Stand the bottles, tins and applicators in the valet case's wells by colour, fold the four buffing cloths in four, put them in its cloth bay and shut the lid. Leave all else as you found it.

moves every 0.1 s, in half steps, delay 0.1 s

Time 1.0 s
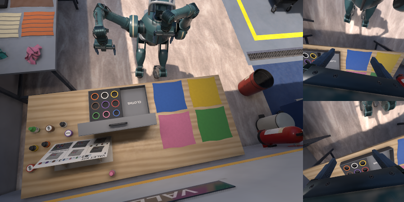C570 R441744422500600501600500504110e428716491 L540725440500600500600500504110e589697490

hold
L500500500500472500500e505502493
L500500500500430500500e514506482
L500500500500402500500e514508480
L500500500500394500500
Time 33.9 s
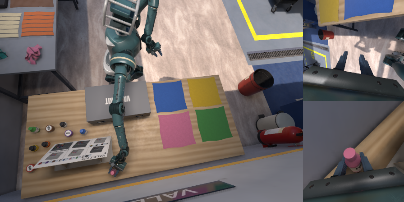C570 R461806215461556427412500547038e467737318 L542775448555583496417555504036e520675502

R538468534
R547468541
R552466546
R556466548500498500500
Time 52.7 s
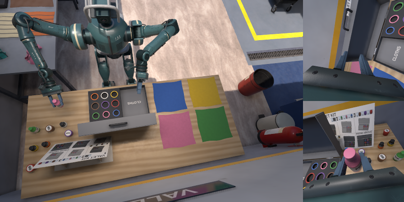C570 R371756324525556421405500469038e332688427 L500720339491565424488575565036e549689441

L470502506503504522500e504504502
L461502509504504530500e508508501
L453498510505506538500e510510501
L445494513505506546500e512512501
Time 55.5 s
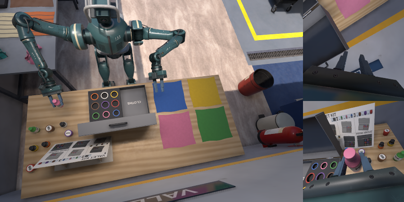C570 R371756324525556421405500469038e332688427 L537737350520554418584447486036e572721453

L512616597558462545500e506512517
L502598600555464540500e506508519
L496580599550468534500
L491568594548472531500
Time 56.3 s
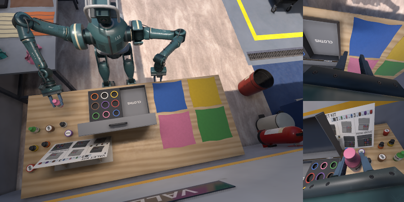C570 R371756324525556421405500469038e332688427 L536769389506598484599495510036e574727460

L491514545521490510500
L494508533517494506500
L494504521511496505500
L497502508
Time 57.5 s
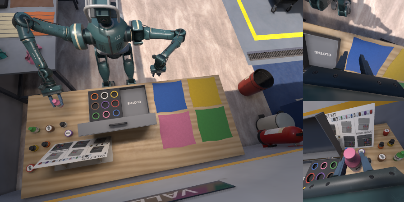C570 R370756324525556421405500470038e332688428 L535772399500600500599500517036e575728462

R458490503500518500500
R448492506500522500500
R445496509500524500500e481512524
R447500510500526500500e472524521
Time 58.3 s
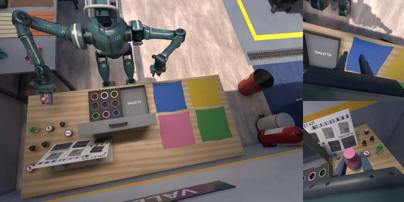C570 R352756326500556417400500499038e322697435 L535772399500600500599500517036e575728462

R492510503500512500500e460568499
R496512502500510500500e463576494
R500512502500508500500e467582492
R504514502500508500500e470590487
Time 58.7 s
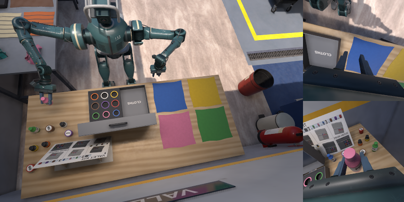C570 R350758327493556417400500508038e315713434 L535772399500600500599500517036e575728462

R506512501500506500500e476596485
R500508502500506500500e480602488
R498506500e488606487
R504504500498502500500e500604484
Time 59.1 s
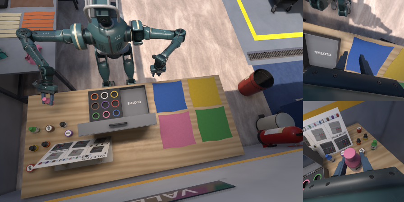C570 R351760327489556418401500513038e310734432 L535772399500600500599500517036e575728462

R514510498500502500500e507594475
R520514500500504500500e511566475
R526512497e513534472
R530518498500504500500e509516475
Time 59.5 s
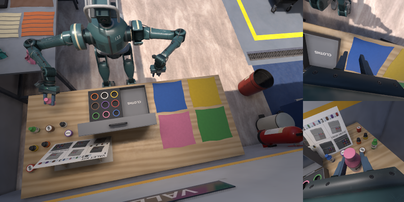C570 R354762327488555418401500515038e312748427 L535772399500600500599500517036e575728462

R538518497e512514468
R550520496e518518462 Le498492500
R564522496500498500500e525522453
R578520497500496500500e532520444
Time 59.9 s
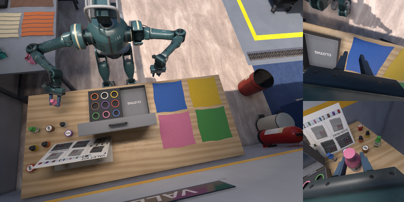C570 R363767326487555418401500516038e316752419 L535772399500600500599500517036e574727462

R593518499500494500500e533516440
R607514501500490500500e544510430
R622510506500486500500e551504425
R632504512500482498500e561494422
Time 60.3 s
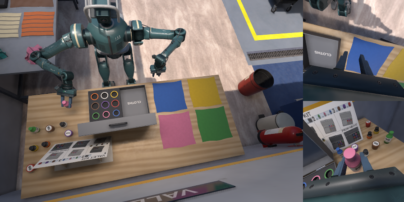C570 R383770326491555417401499511038e325755404 L535772399500600500599500517036e574727462

R639496520502480498500e565484422
R638488528502478500500e570474425
R635482534500476500500e571466433
R628480541500476500500e570458441
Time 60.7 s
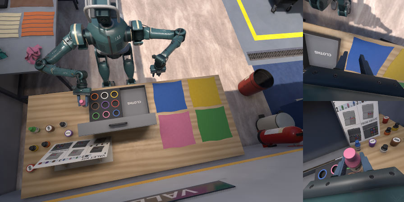C570 R412769331503556417400500496038e339750389 L535772399500600500599500517036e574727462

R618478546500478500500e570450447
R607478552500478500500e569446457
R595478553500480500500e564444466 Le500500500
R583476553502482498500e557446475
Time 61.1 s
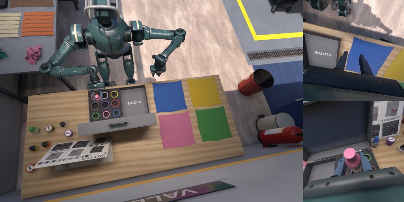C570 R436764341517555418402499480038e354738379 L535772399500600500599500517036e574727462

R570482550502484500500e550450482
R560482545500486500500e547450488
R547486541500488500500e537456493
R536486534500492500500e532462496
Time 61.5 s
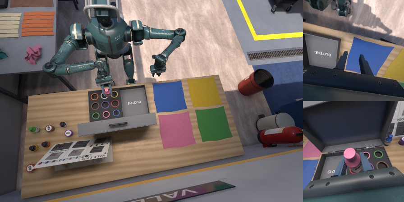C570 R450761351525556421405500469038e364728376 L535772399500600500599500517036e574727462

R525490527500494500500e526468499
R519492522500496500500e518476500
R512492517e512482501
R507496509502498500500e506490501
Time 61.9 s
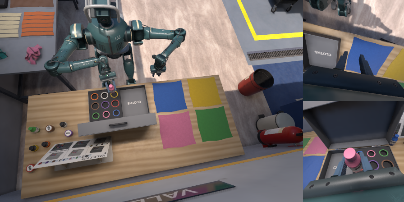C570 R455759356528556422406500466038e369723376 L535772399500600500599500517036e574728462

hold
hold
hold
B500499501
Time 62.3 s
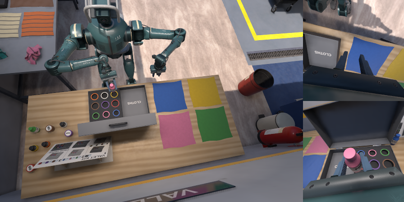C570 R456758357529556423406500465038e369722376 L535772399500600500599500517036e574727462

B502496503
B504491506
B507485509
B509480512
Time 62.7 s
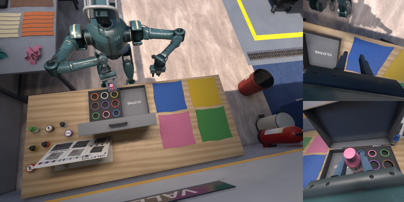C570 R455758355530556423407500463038e367722373 L533772398500600500598500518036e571727462

B512476515
B513472517
B515469520
B516466522
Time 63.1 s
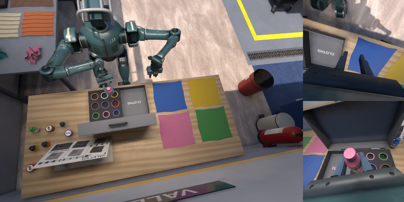C570 R450758349534556425409500459038e362722362 L526772395500600500597500523036e562727461

B517464523
B518463523
B518463523
B518463523
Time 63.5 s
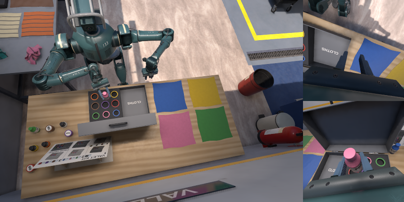C570 R445758339539556427412500453038e356722347 L517772391500600500595500530036e549727459

B517464523
B516465522
B515468521
B514471519
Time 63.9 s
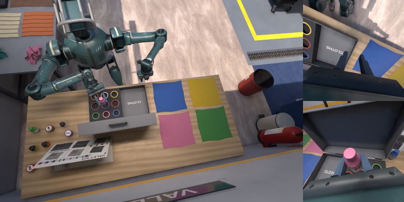C570 R440758330544556430415500447038e351722332 L509772386500600500593500536036e536727456

B512475516
B510479513
B508484510
B505489507
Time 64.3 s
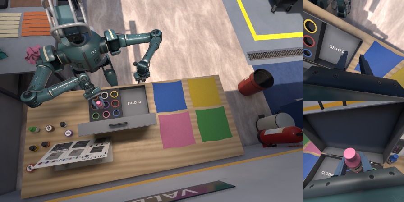C570 R438758324547556432417500444038e349722322 L505772383500600500592500540036e528727454

B502494504
hold
hold
hold
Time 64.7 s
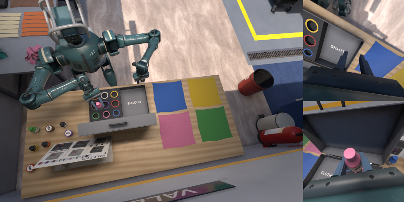C570 R438758323547556432418500443038e349722321 L504772383500600500591500541036e527727454

hold
hold
R502518498
R503540496
R507566491
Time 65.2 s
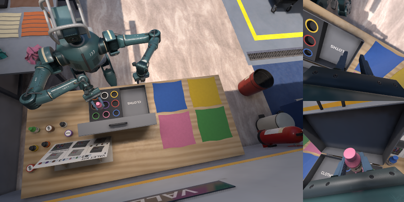C570 R438761323547556432418500443038e349725320 L504772383500600500591500541036e527727454

R509584491
R509590491
R507586491
R505570493
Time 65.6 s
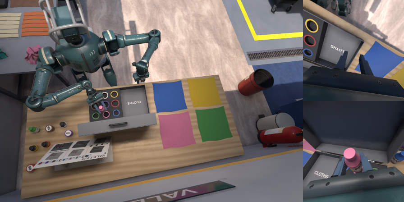C570 R440778321547556432418500443038e352735319 L504772383500600500591500541036e527727454

R504556498500498500500
R502548498
R498544498
R498534500
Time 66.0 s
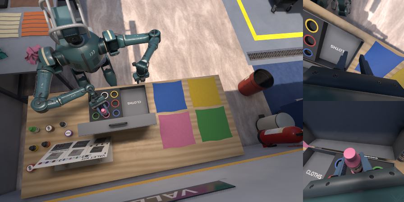C570 R441790320548556432418500443038e353742319 L504772383500600500591500541036e527727454

R500524500
hold
hold
hold
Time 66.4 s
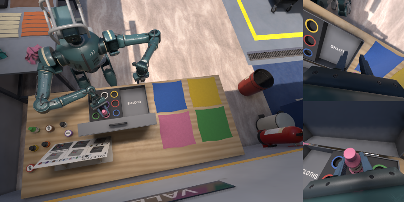C570 R441794320548556432418500443038e353744319 L504772383500600500591500541036e527727454

R500508502
R500518502
R500522500
R500518500
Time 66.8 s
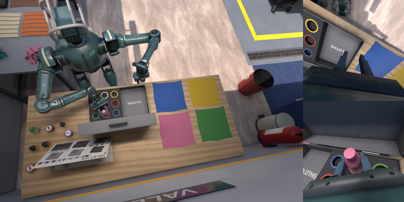C570 R441797320548556432418500443038e353745319 L504772383500600500591500541036e527727454

R500516500
R500514500
R500508500
hold
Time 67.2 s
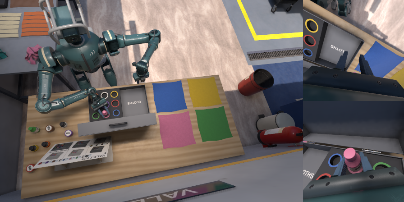C570 R441800320548556432418500443038e354747319 L504772383500600500591500541036e527727454

hold
hold
R500506500
R500512500
R500514500
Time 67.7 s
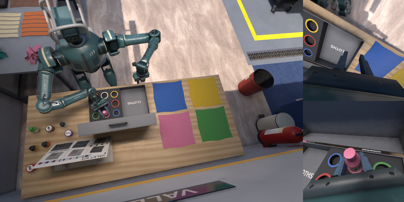C570 R441801320548556432418500443038e354748319 L504772383500600500591500541036e527727454

R500512502
R498510502
hold
hold
R500506502500500502524
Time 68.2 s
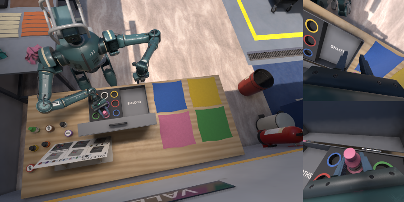C570 R441802320548556432418500443038e354748319 L504772383500600500591500541036e527727454

R500502502500500500500
R500498500
R498494500
R496484502502500502500
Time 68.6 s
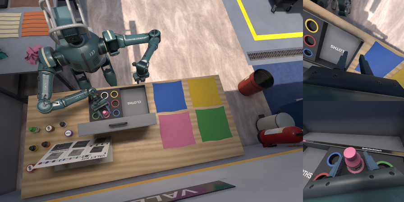C570 R441802320548556432418500443062e354748319 L504772383500600500591500541036e527727454

R495472507504500503500
R491456511507502507500
R486444514511502509500e494450497
R473440513517502510500e478446499 Le500500498
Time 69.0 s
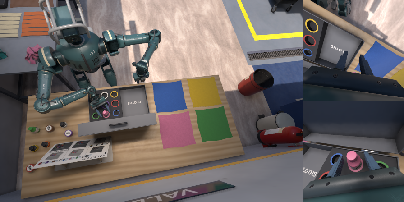C570 R439793323545561435418500443062e353742319 L504772383500600500591500541036e527727454

R461444509522504514500
R450452502524506517500
R446460500524506517500
R464476500517504510500
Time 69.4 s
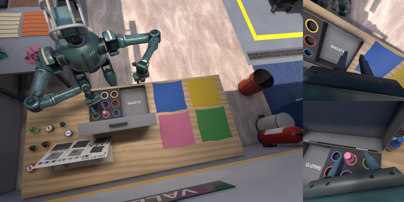C570 R429783324535576445416500446062e344732319 L504772383500600500591500541036e527727454

R486492500
R500500498502502502500
hold
hold
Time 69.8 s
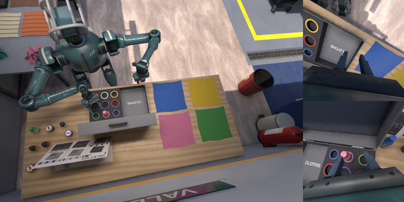C570 R427782324533578447415500447062e342731319 L504772383500600500591500541036e527727454

R466488498511504507500
R431476494522508514500
R408474489524512513500
R402482486519512510500
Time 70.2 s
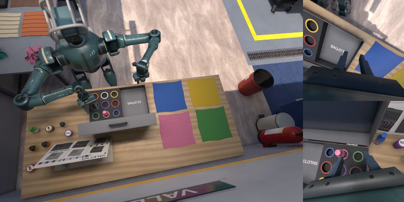C570 R415778322525586455413500451062e331729321 L504772383500600500591500541036e527727454

R399490480513514507500
R397498478509514505500
R396502476506514503500
R396502476504514502500
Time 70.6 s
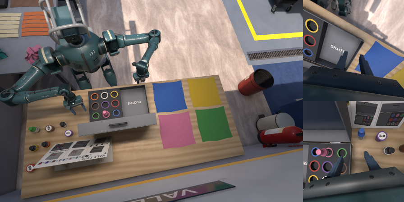C570 R394777318518590460408500460062e310731329 L504772383500600500591500541036e527728454

R396502476504514502500
R396502476504516503500
R396502476504516503500
R398502476504514502500
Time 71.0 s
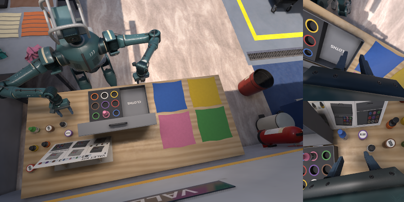C570 R372777313512591461405500470062e291735343 L504772383500600500591500541036e527728454

R396502476504514502500
R396502476504514502500
R396502476504514503500
R399502478504514503500
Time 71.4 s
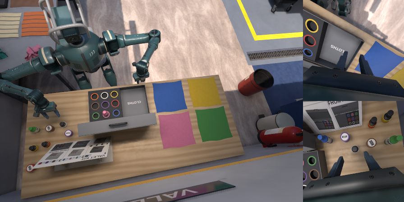C570 R350777308508593463402500480062e279739360 L504772383500600500591500541036e527728454

R398504476504514502500
R402508475504514502500e479516557
R412514474504512502500e485516544
R422518473502508502500e492516533
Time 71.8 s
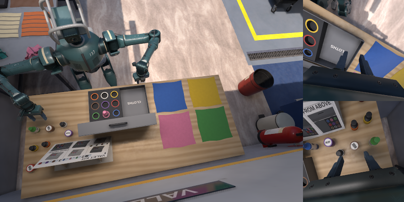C570 R330779303504594466401500489062e273742372 L504772383500600500591500541036e527728454

R430524470e491506527
R434532468500502502500e494502521
R436538467e497502512
R442538467
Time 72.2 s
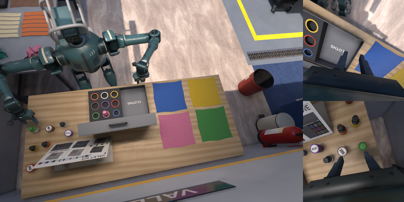C570 R316785296503594466400500491062e272743376 L504772383500600500591500541036e527728454

R455532475
R470520483
R485508492
R496502497
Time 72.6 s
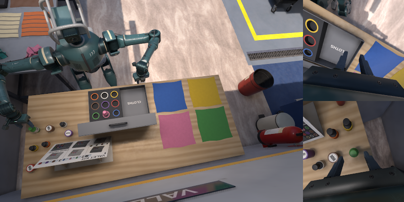C570 R309790292502594466400499491062e272743377 L504772383500600500591500541036e527728454

hold
hold
R502510498
R503524496
R503538494
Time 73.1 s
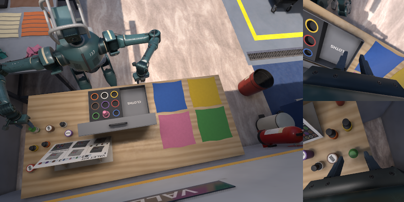C570 R309792292502594466400499491062e272742376 L504772383500600500591500541036e527728454

R505546491500500498500
R503552492
R503552494
R502552496
